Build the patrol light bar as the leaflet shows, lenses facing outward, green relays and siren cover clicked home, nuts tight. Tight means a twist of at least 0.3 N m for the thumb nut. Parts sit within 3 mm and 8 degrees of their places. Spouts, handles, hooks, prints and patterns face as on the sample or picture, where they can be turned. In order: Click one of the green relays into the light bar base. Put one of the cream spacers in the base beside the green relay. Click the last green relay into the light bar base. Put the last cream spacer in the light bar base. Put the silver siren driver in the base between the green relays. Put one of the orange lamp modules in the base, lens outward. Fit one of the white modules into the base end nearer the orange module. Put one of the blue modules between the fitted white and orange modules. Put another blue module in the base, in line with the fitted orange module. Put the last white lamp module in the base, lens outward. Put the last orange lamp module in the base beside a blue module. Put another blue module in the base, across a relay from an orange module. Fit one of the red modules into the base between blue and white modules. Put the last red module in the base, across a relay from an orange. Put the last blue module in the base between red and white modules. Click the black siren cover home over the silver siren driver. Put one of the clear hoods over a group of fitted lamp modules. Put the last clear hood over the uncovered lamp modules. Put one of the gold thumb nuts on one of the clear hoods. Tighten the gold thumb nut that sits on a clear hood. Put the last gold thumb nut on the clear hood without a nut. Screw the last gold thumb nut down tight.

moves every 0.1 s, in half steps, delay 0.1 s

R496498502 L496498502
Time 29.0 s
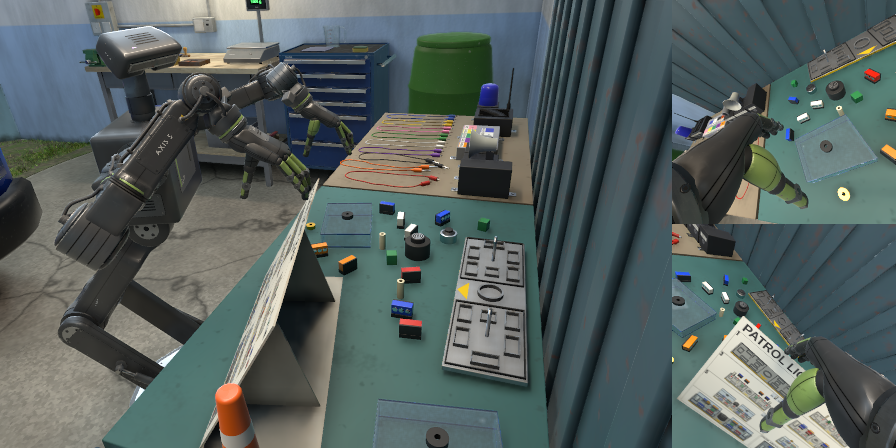C529 R464598453499600500600501504096t515488623i521606624m504606625r487607622l472604602e394595413 L488613549500600500400500496096t515512623i521394624m504394625r487393622l472396602e446580623

E510504
E535513
R499496503 L499498503 E567525
E590534
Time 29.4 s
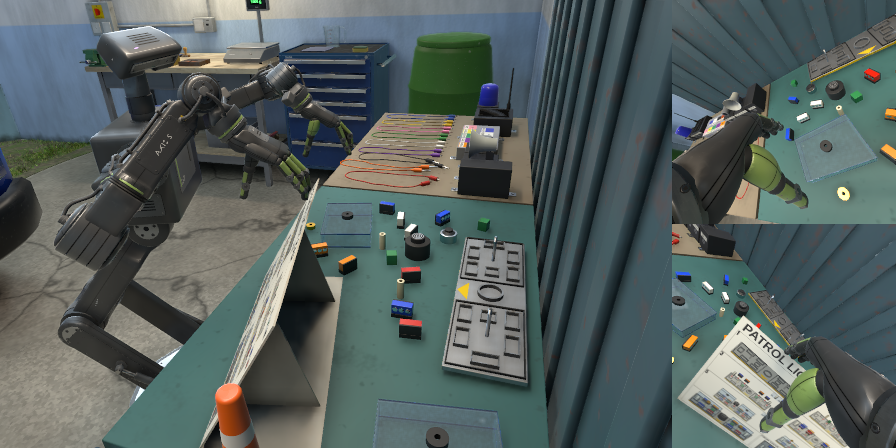C529 R464598453499600500600501504096t515488623i521606624m504606625r487607622l472604602e394595413 L488613549500600500400500496096t515512623i521394624m504394625r487393622l472396602e446580623

E596536
E579530
hold
hold
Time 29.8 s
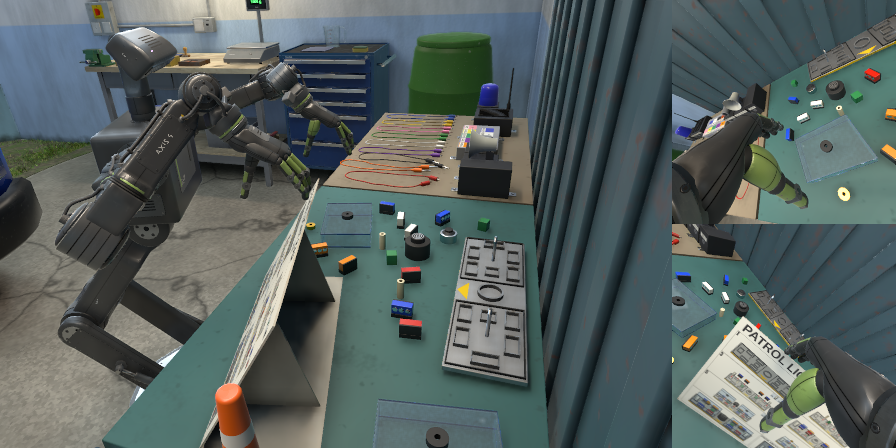C529 R464598453499600500600501504096t515488623i521606624m504606625r487607622l472604602e394595413 L488613549500600500400500496096t515512623i521394624m504394625r487393622l472396602e446580623

hold
hold
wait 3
L498496502
R498486502e498488500 L498486502e500488498
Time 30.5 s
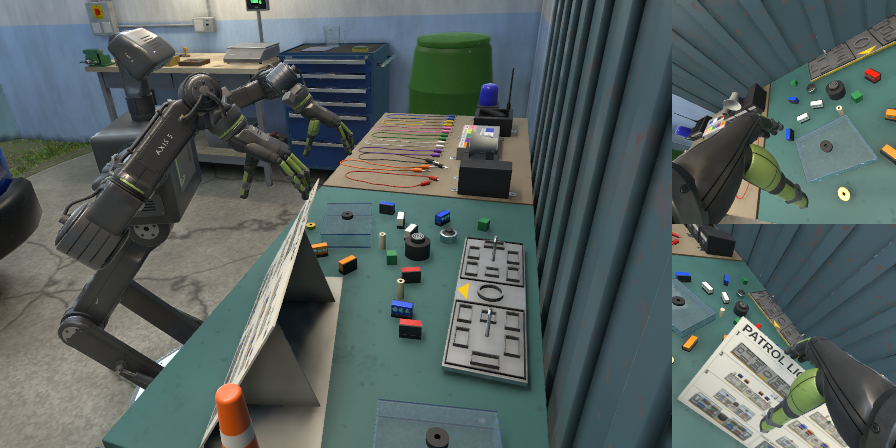C529 R464598453499600500600501504096t515488623i521606624m504606625r487607622l472604602e394595413 L488613549500600500400500496096t515512623i521394624m504394625r487393622l472396602e446580623

R498470502e498472500 L496470502e500472498
R496454504e502462500 L496454502e500460498
R496448504e506458500 L498448502e500456498
R498450502e504456500 L498450502e500456498
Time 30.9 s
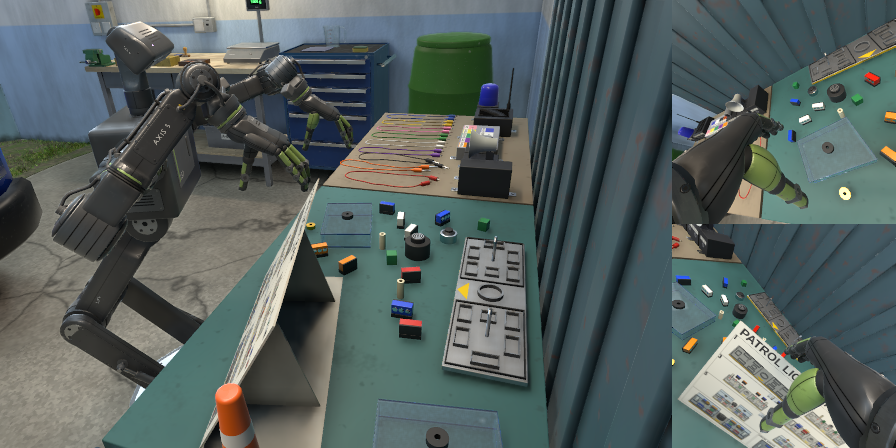C529 R464590453499600500600501504096t515488623i521606624m504606625r487607622l472604602e395587414 L488605549500600500400500496096t515512623i521394624m504394625r487393622l472396602e446572622

R498454502e500458500 L498456502e500458498
R498458502e498462500 L498460502e500462498
R498464502e500466500 L498464502e500466500
R498464504e500468500 L496466504e502466500
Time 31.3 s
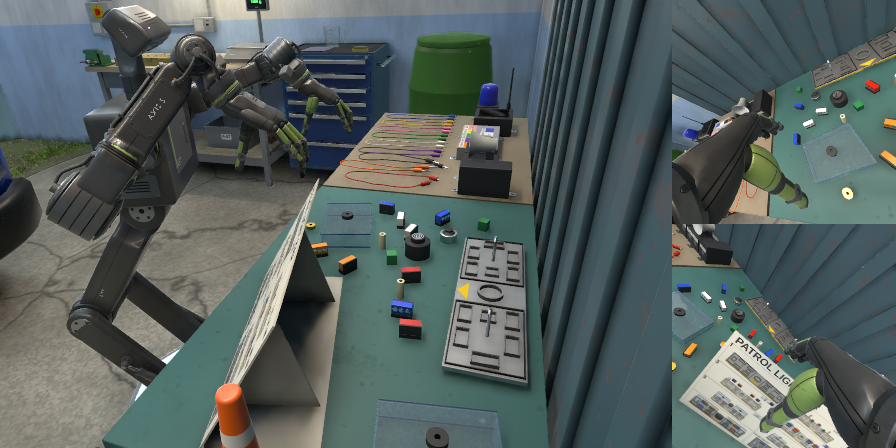C529 R464581453499600500600501504096t515488623i521606624m504606625r487607622l472604602e395578414 L488596549500600500400500496096t515512623i521394624m504394625r487393622l472396602e446563622

R496472504e492466498 L498472504e502468502
R498486504e490478498 Le502482500
hold
hold
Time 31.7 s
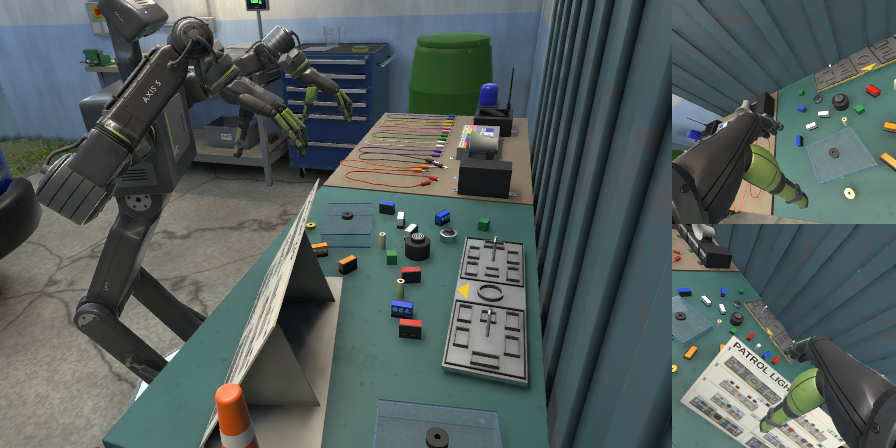C529 R464577454499600500600501504096t515488623i521606624m504606625r487607622l472604602e394573413 L488592549500600500400500496096t515512623i521394624m504394625r487393622l472396602e446559623

hold
hold
R496496502 L496496502
Lr500502500
Li501500500m501500500r500520501l501508504
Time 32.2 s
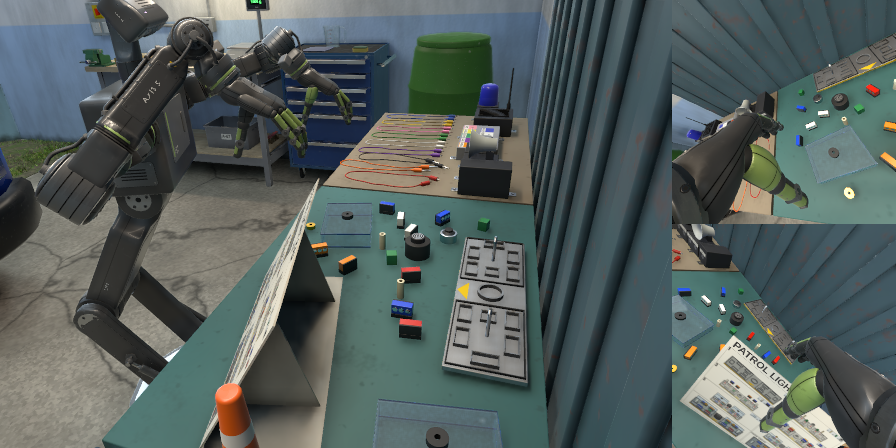C529 R464577453499600500600501504096t515488623i521606624m504606625r487607622l472604602e394574413 L488592549500600500400500496096t515512623i521394624m504394625r487393622l472396602e446559623

Li502500500r501552487l503537506
Li502500500m502500500r502562457l507561486
Lr502542447l506554460
Lr502514461l505527456
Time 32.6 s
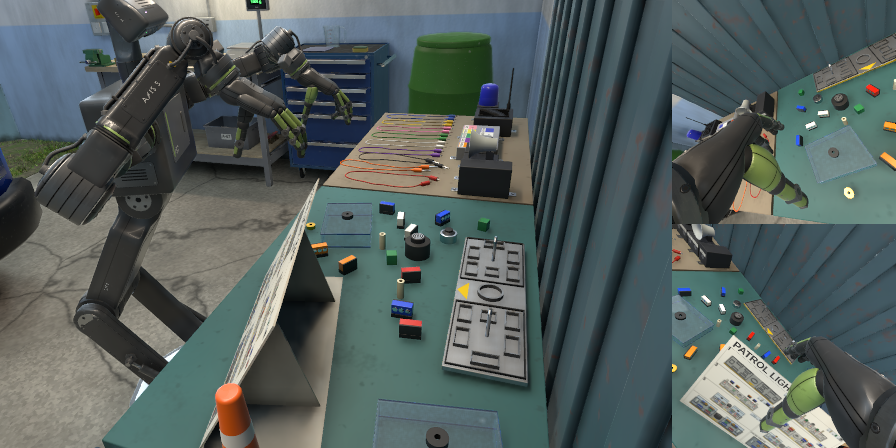C529 R464577453499600500600501504096t515488623i521606624m504606625r487607622l472604602e394574413 L488592549500600500400500496096t515512623i523395624m506394625r489455594l476448600e446559623

Lr501502487l501504474
Lr500500498l500500491
Lr500500498
Lr500499497l500500498 B505496496
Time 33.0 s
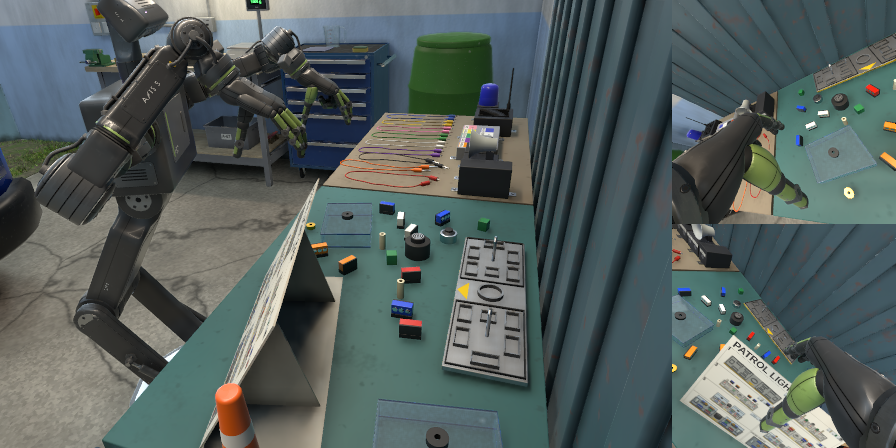C529 R464577453499600500600501504096t515488623i521606624m504606625r487607622l472604602e394574413 L488592549500600500400500496096t515512623i523394624m506394625r490460570l479462564e446559623

Lr500500498l500500498 B513489488
Lr500500498 B522481480
Ll500500498 B530474473
B537468467
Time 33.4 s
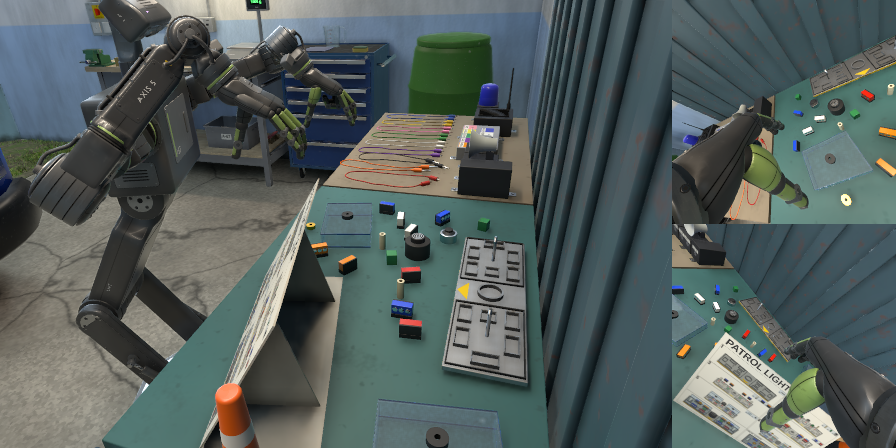C529 R466576445500600500600500499096t515488623i521606624m504606625r487607622l472604602e396574405 L494591539500600500400500500096t515512623i523394624m506394625r490460567l479462561e459559611

R506502494 B543464462
B546460459
B547458457
B547458456
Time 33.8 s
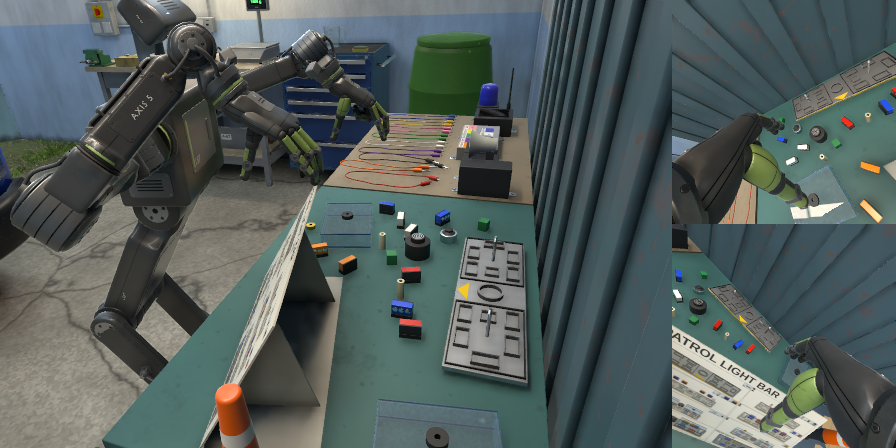C529 R474577416499600500599501487096t515488623i521606624m504606625r487607622l472604602e398574385 L513592507500600500401500512096t515512623i523394624m506394625r490460566l478461560e487559581

B546460457
B543463460
B538467466
B532472472
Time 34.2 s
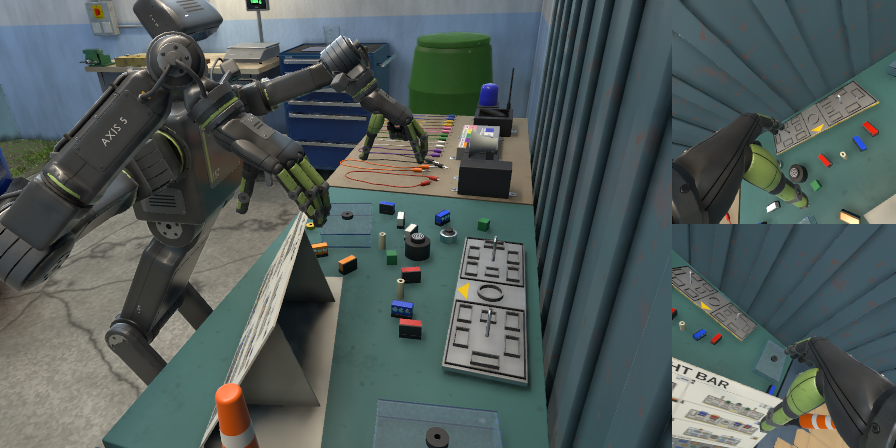C529 R477577385499600501597501475096t515488623i521606624m504606625r487607622l472604602e398574366 L527592470500600501403500525096t515512623i523394624m506394625r490460566l478461560e510559550

B525479478
B516487485
B507494493
hold
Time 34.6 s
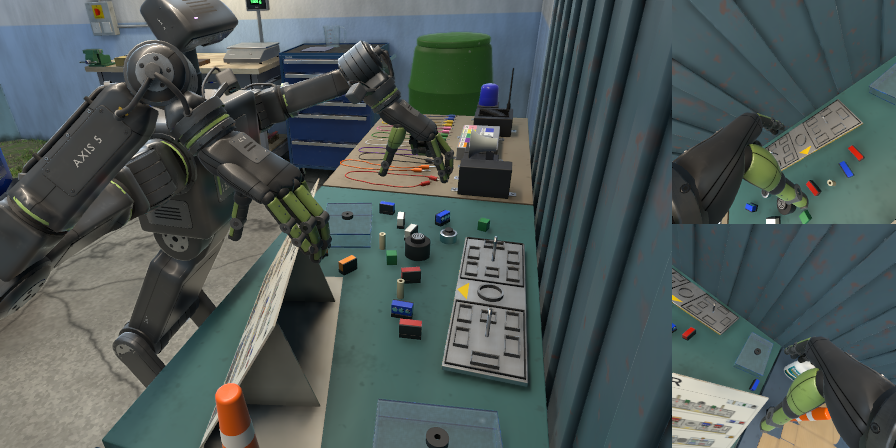C529 R477577371499600501595501469096t515488623i521606624m504606625r487607622l472604602e397573358 L532592453500600501405500531096t515512623i523394624m506394625r490460566l478461560e518559537

hold
hold
hold
hold
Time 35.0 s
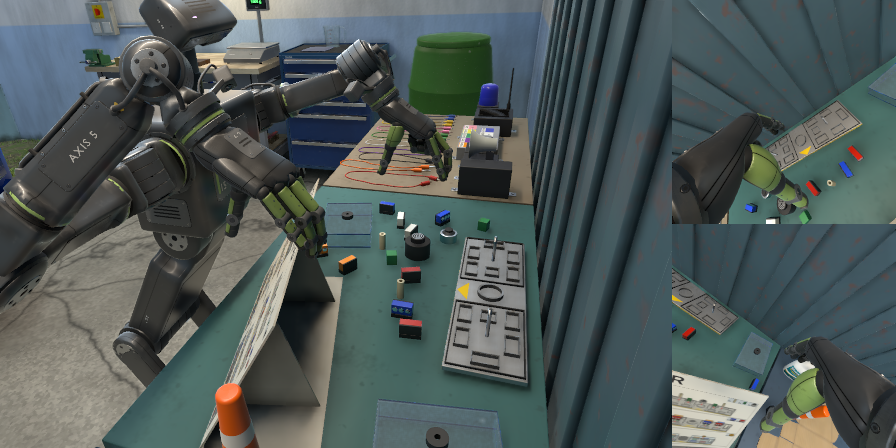C529 R476576373499600500595501469096t515488623i521606624m504606625r487607622l472604602e397574358 L531591455500600500405500530096t515512623i523394624m506394625r490460566l478461560e518559537

hold
hold
hold
hold
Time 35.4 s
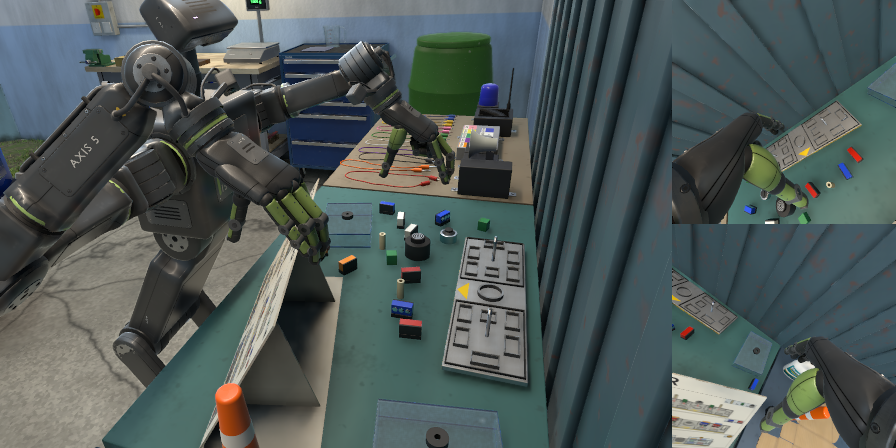C529 R477577371499600501595501469096t515488623i521606624m504606625r487607622l472604602e397574358 L532592453500600501405500531096t515512623i523394624m506394625r490460566l478461560e518559537

L507508517500502500500t500497501i501504501m500504500
L520520529500504500500t500488501i501515501m500512500
L534532548500506500500m500512500
L546542563500506500500t500487500i500511500m500512500
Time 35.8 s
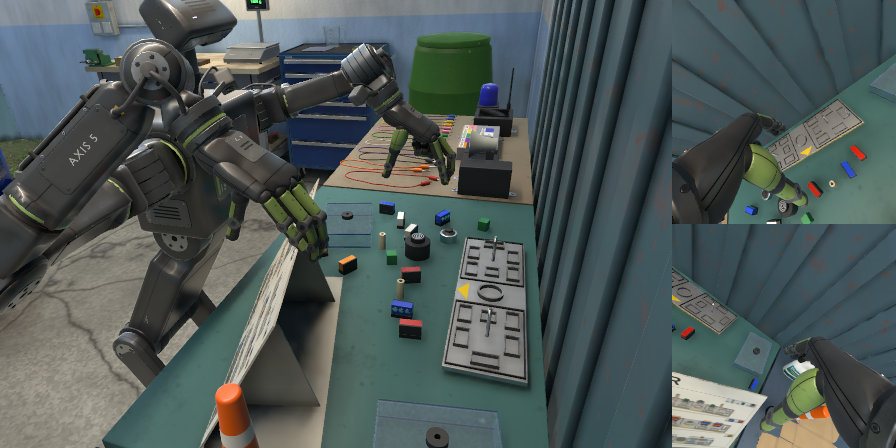C529 R476577372499600501595501469096t515488623i521606624m504606625r487607622l472604602e397574358 L535595457500600501405500533086t515505625i524405626m506402625r490460566l478461560e519563544

L551548572498508501500t500489500i500511500m500512500
L554548575498508501500t500487500i500512500m500512500
L553548573499508498500t500486500i500511500m500512500e489532575
L553550573499508498500t500489500i500505500m500511500
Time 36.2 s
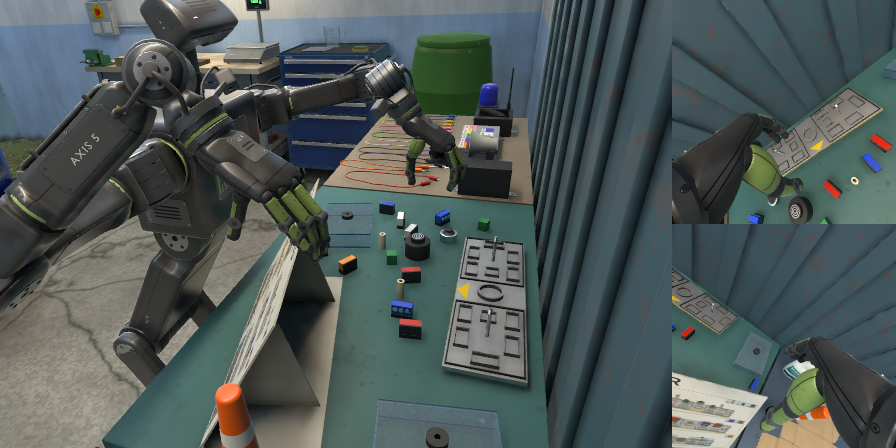C529 R477576372499600501595501469096t515488623i521606624m504606625r487607622l472604602e397574358 L547606473500600500407500538057t515490624i524419626m506416625r490460566l478461560e518571561

L551550574500508500500t500497500i500505500m500505500
L553550573500508500500t500498500m500503500
L553550573500508500500t500499500m500502500
L554550575500508500500t500489498i499506499m500506498r500500498l501499498
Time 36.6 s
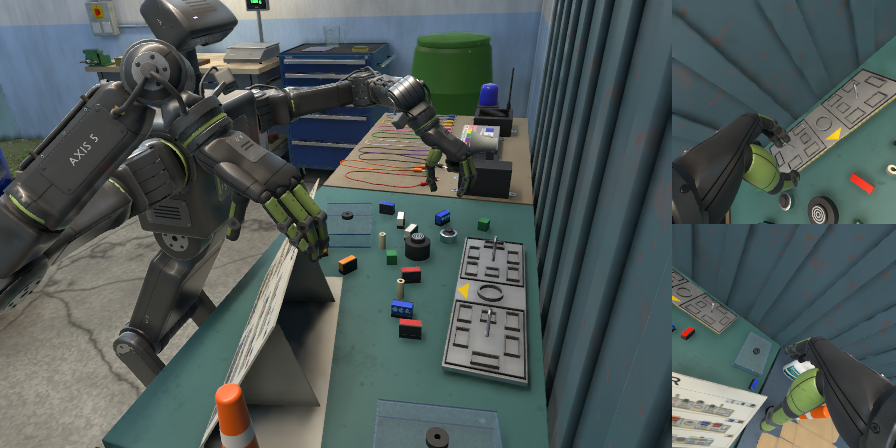C529 R476576372499600501595501469096t515488623i521606624m504606625r487607622l472604602e397574358 L559617488500600500410500544043t515483624i524425626m506424625r490460566l478461560e513579575

R499498503 L553550573499508498500t500497500i499502500m500502500r499500500l500499499e477520545
L553550573499508498500t500501500i500499500m500499500r500500501
L553548573500508500500l500500501
L553550573500508500500
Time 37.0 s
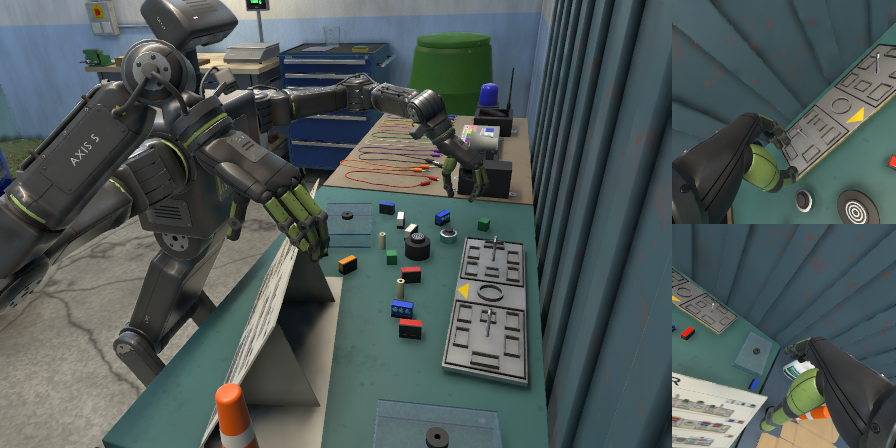C529 R477577372499600501595501469096t515488623i521606624m504606625r487607622l472604602e397574358 L571629505500600500413500550038t515480624i523427625m506426625r490460566l478461559e509584583

L553550573499508498500
L553550573497508499500
L553550571497508499500
L552550569500508500500
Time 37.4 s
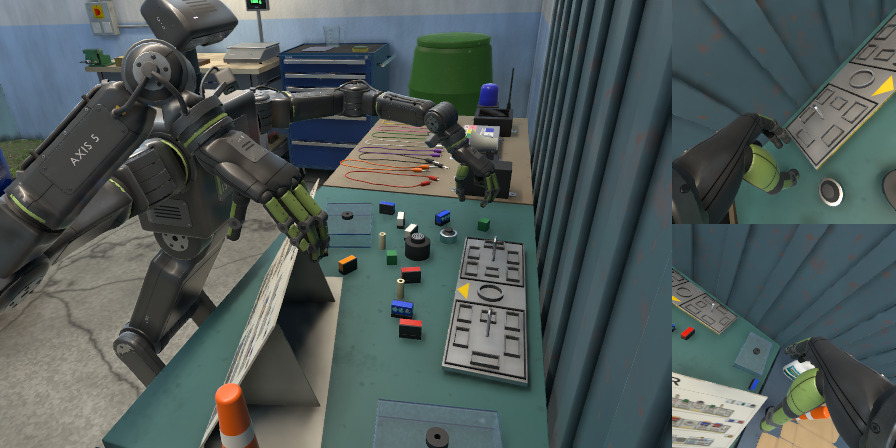C529 R477577372499600501595501469096t515488623i521606624m504606625r487607622l472604602e397574358 L583641521500600499416500555041t515481624i524426625m506425625r490460566l479461560e506589586

L545548561502508499500
L535544550501506497500e510518484
L523534532499504498500e505512488
L512524519
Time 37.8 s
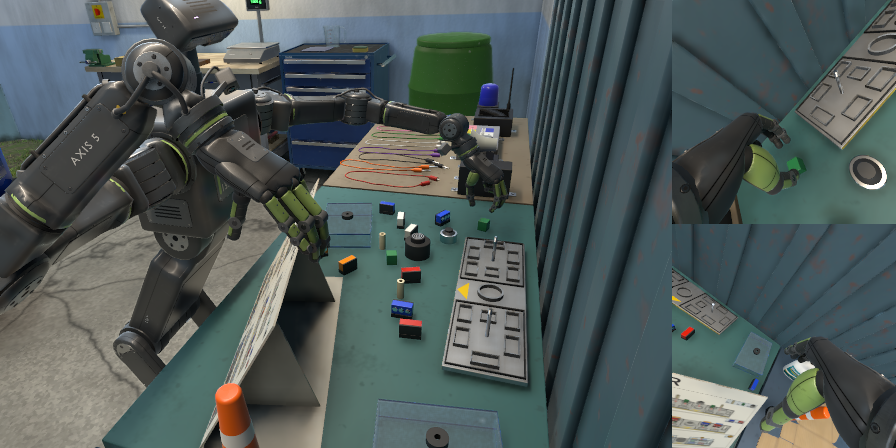C529 R477576372499600501595501469096t515488623i521606624m504606625r487607622l472604602e397574358 L592652533500600500419500559041t515481624i524426625m506425625r490460566l479461560e508593583

L503512510
hold
hold
hold
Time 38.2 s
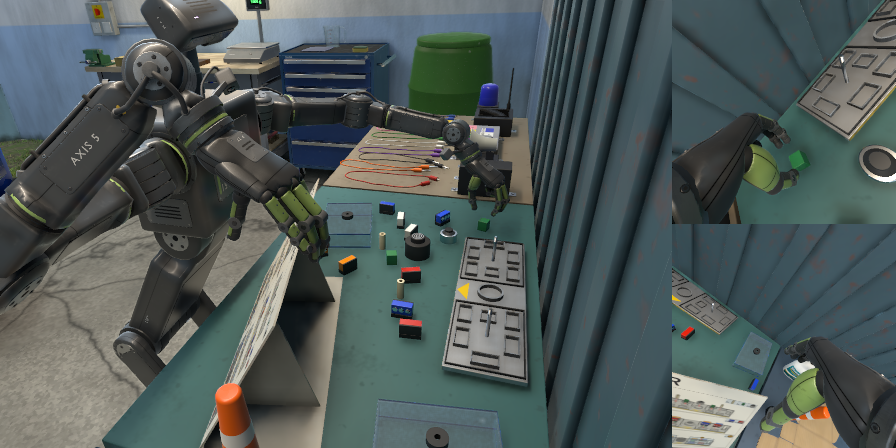C529 R477576372499600501595501469096t515488623i521606624m504606625r487607622l472604602e397574358 L594654534500600500420500560041t515481624i524426625m506425625r490460566l479461560e508594583

hold
L498496501500502500500
hold
L498496501
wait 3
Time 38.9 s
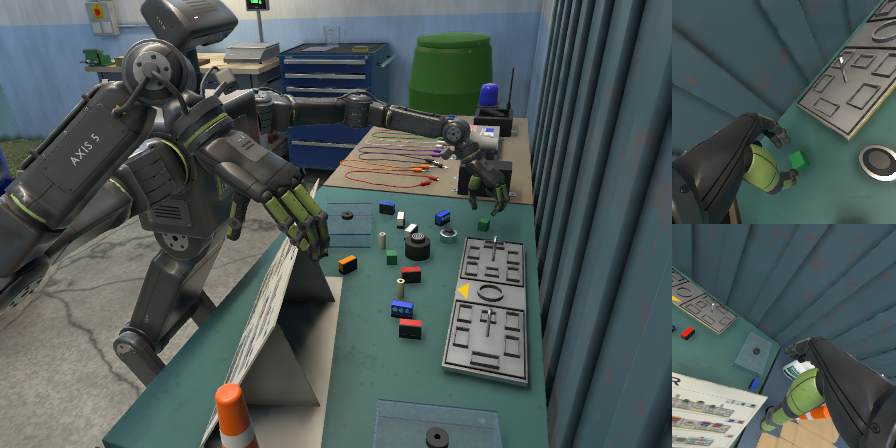C529 R477577372499600501595501469096t515488623i521606624m504606625r487607622l472604602e397574358 L594654534500600500420500560041t515481624i524426625m506425625r490460566l479461560e508594583

L496506501
L496516499502498499500
L497528499
L498534501
L498530501
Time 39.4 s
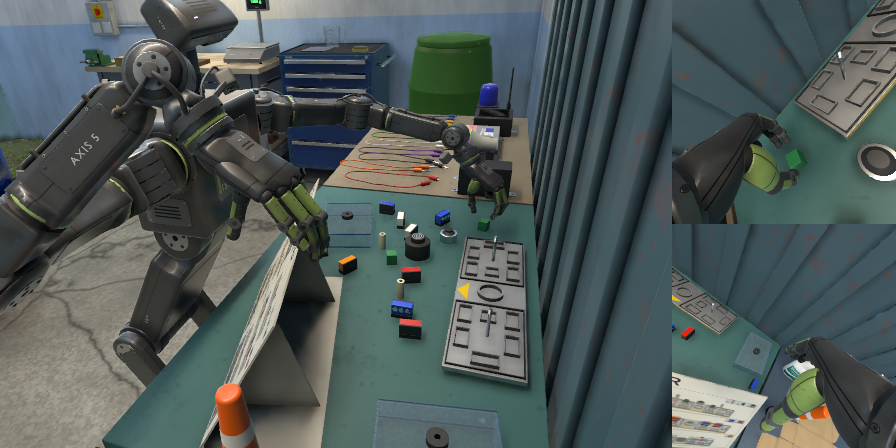C529 R477577372499600501595501469096t515488623i521606624m504606625r487607622l472604602e397574358 L593659534500600501420500560041t515481624i524426625m506425625r490460566l479461560e508596582

L498526501
L499518503
L498512501
hold
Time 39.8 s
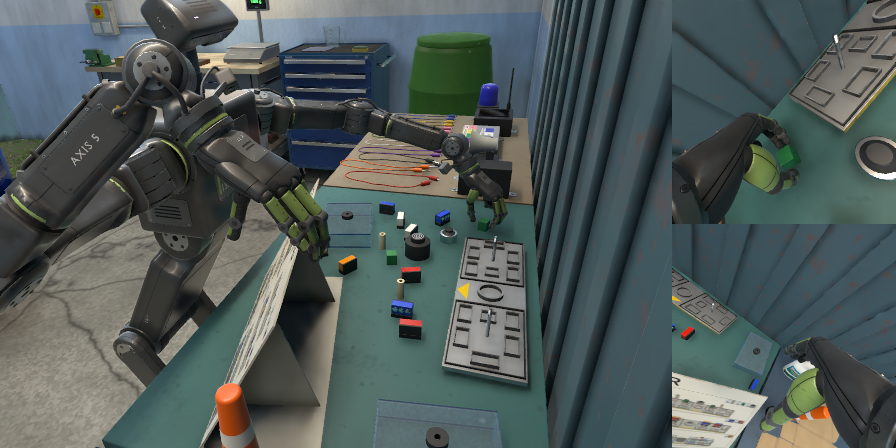C529 R477577372499600501595501469096t515488623i521606624m504606625r487607622l472604602e397574358 L593664534500600501420500560041t515481624i524426625m506425625r490460566l479461560e508599581

L498498501
hold
hold
Lt500494500i500506500m500505500
Lt500488500i500512500m500511500
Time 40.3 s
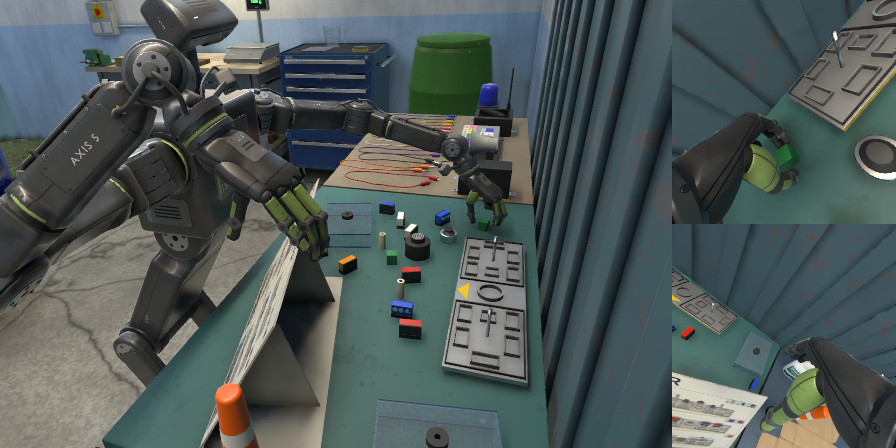C529 R477577372499600501595501469096t515488623i521606624m504606625r487607622l472604602e397574358 L593665534500600500420500560039t515480624i524427625m506426625r490460566l479461560e508599581

Lt500488500i500512500m500511500
Lt500497500i500501500m500501500r500500499
Lt501491497i499503498m500502498r500500498l500500498
Lt502482494i498507497m500506497r500500497l501500497
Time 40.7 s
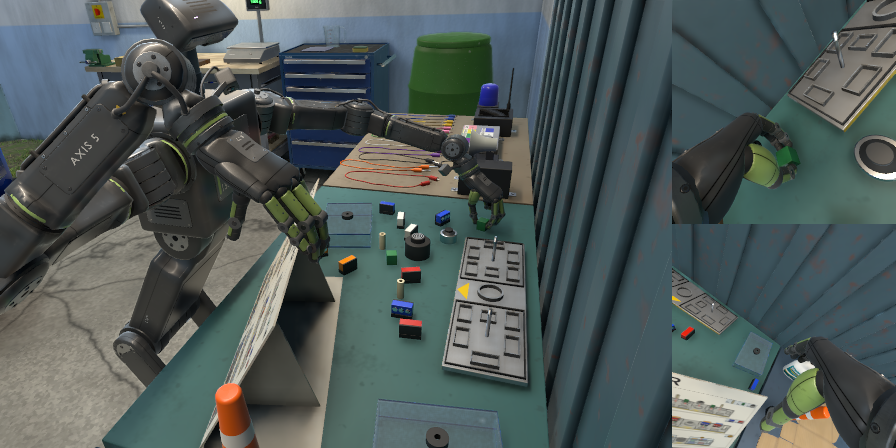C529 R477577372499600501595501469096t515488623i521606624m504606625r487607622l472604602e397574358 L593665534500600500420500560023t515472624i524434625m506433625r490460566l478461559e508599581

Lt502480493i498511497m500510496r500500497
Lr500500497l501499497
Li499512497m499510497r500500497
Lr500500497l500500498
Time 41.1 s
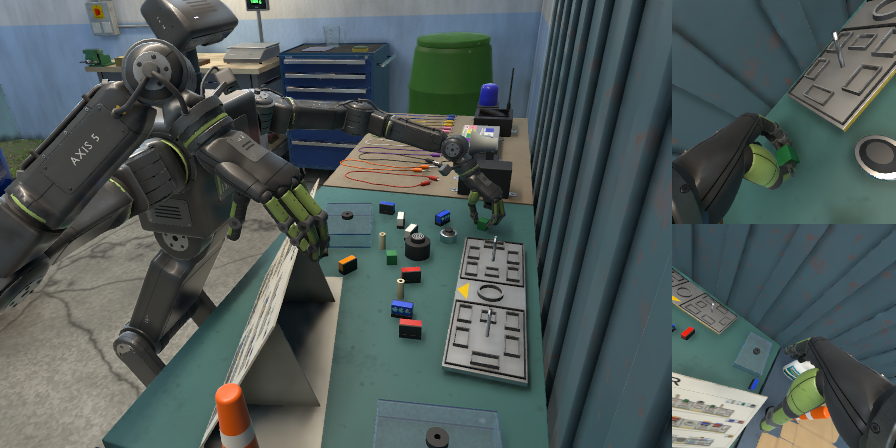C529 R477577372499600501595501469096t515488623i521606624m504606625r487607622l472604602e397574358 L593665534500600500420500560020t516470623i523435625m506434624r490460562l479460556e508599581

Lr500500497l500500498
L498494501
L497480497t501481494r500499497l500499498
L495462491500498500500
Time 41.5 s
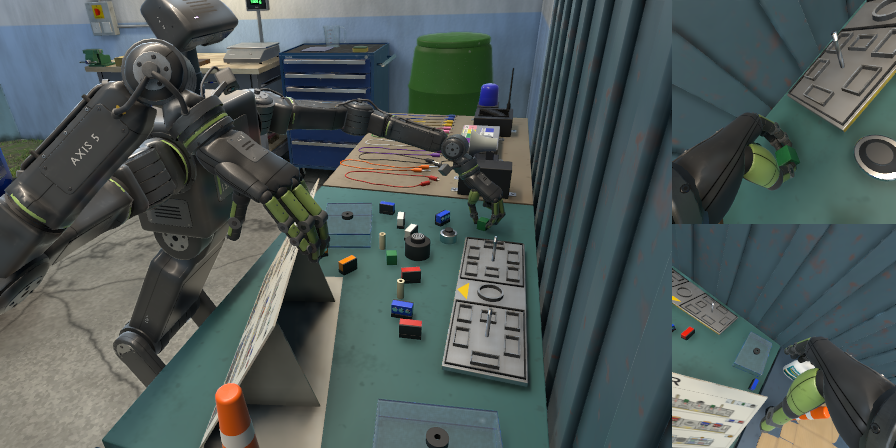C529 R477577372499600501595501469096t515488623i521606624m504606625r487607622l472604602e397574358 L593663534500600500420500560020t515471623i524435625m506435625r490460559l479460553e508598581

L491442473500494500500
L487430454500492500500i499510497r499499499l500499498
L485432433500490500500e511462490
L482444420500488500500
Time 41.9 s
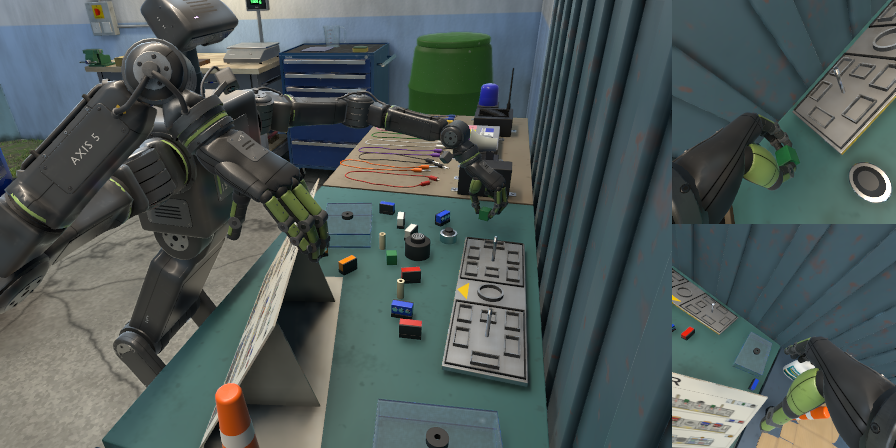C529 R477576372499600501595501469096t515488623i521606624m504606625r487607622l472604602e397574358 L591650524500600500416500555020t515471623i524435625m506435625r490459557l478458551e509591581

L479454410500486500500r500499499
L480462406498484501500
L480466406498484501500
L477470404500486500500
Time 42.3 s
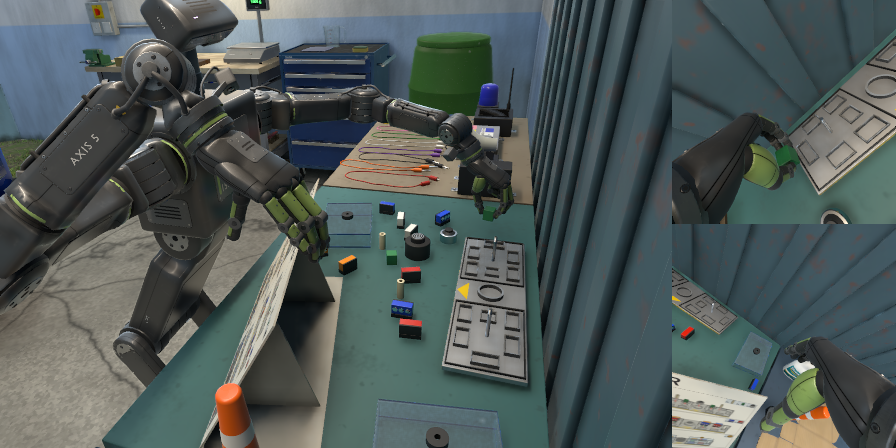C529 R477577372499600501595501469096t515488623i521606624m504606625r487607622l472604602e397574358 L587641504500600500411500545020t515471623i524435625m506435625r490458556l478458551e514588572

L477478402500486500500
L479490404500484500500e524492425
L481514409500484500500e519502422
L484540423500486500500e513516429
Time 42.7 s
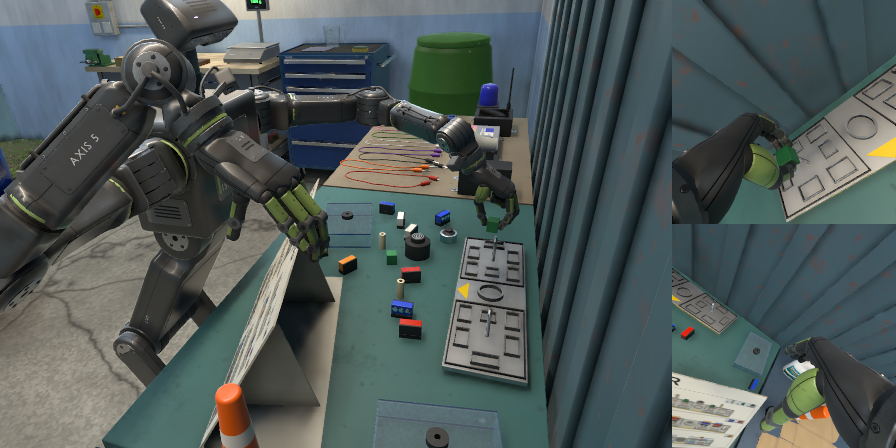C529 R477577372499600501595501469096t515488623i521606624m504606625r487607622l472604602e397573358 L583640482501600500406500534020t515471623i524435625m506435625r490458556l478458551e519587557

L487560447498492501500
L494562475498496501500
L496550493
L497534499499498498500
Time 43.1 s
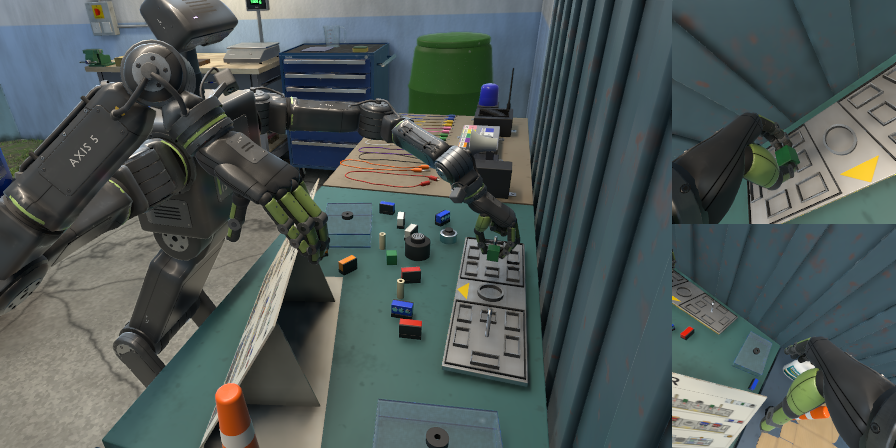C529 R477577372499600501595501469096t515488623i521606624m504606625r487607622l472604602e397574358 L581653474500600500405500530020t515471623i524435625m506435625r490458556l478458551e519593549

L498514501
hold
hold
hold
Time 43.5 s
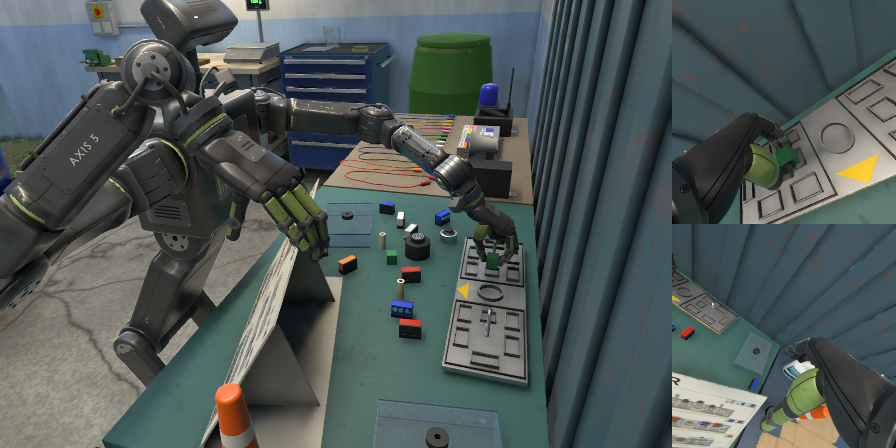C529 R477577372499600501595501469096t515488623i521606624m504606625r487607622l472604602e397574358 L581655474501600500404501530020t515471623i524435625m506435625r490458556l478458551e519594548

L499498504
hold
L499498504
L499498504
L499498504
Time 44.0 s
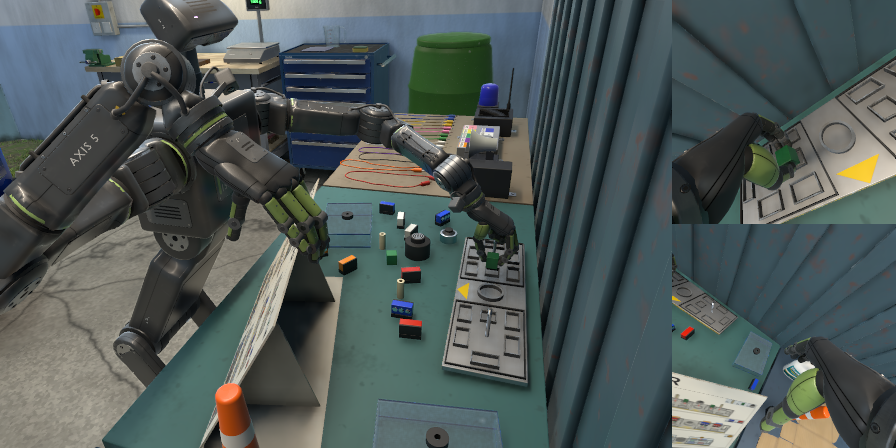C529 R477577372499600501595501469096t515488623i521606624m504606625r487607622l472604602e397574358 L581655474501600500405501530020t515471623i524435625m506435625r490458556l478458551e519594549

hold
hold
Lt501477492i498513496m500511495r500499500
L498502501t503465485i497519493m500517492
L500506500t504464483m500518491
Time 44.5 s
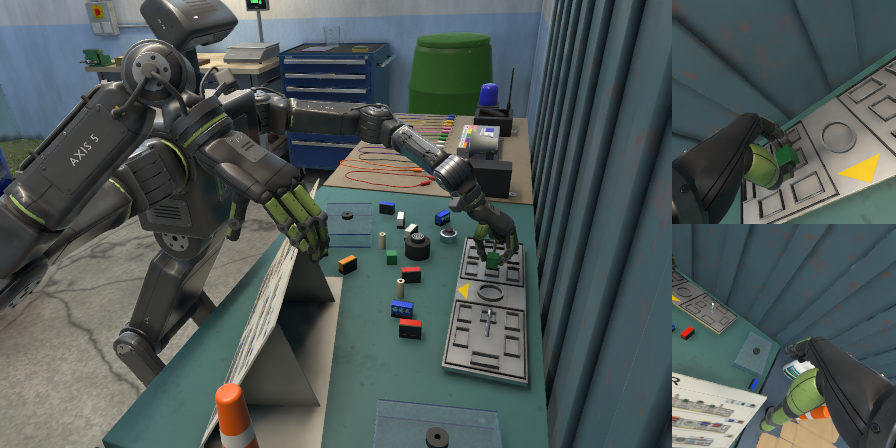C529 R477577372499600501595501469096t515488623i521606624m504606625r487607622l472604602e397574358 L582655474501600500404501530020t515470623i524436625m506435625r490457556l478458551e519595549

L500508500500502500500t505462483i497521492m499519491
L500506500
L500508500
L499508503
